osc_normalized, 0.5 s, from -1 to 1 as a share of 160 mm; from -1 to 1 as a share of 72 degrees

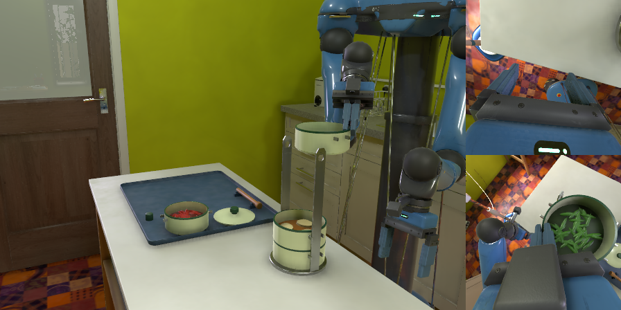R 556 86 341, 64 27 -72, 38 -93 -2, 6. L 571 246 60, 16 -1 -99, -32 -95 -4, 94. Base. Camera 1426 502 533, -72 -65 -27, -67 74 0

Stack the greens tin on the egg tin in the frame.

[0.059, 0.015, 0.017, -0.005, 0.004, 0.000, 1.00, 0.000, 0.000, 0.000, 0.000, 0.000, 0.000, -1.00, 0.000, 0.000, 0.000]
